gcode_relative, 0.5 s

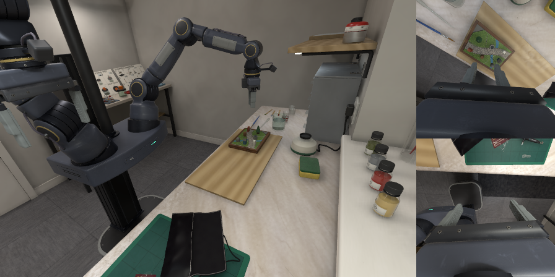R 313 -326 1117, 0 0 -100, 0 -100 0, 110. L 575 314 979, 0 0 -100, 39 -92 0, 40. Base. Camera 762 -512 1253, -41 79 -47, 90 42 -9

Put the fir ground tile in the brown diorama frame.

T1 G91 G1 X0.4 Y0.2 Z-0.1
T2 G91 G1 X-0.1 Y-1.3 Z0.9
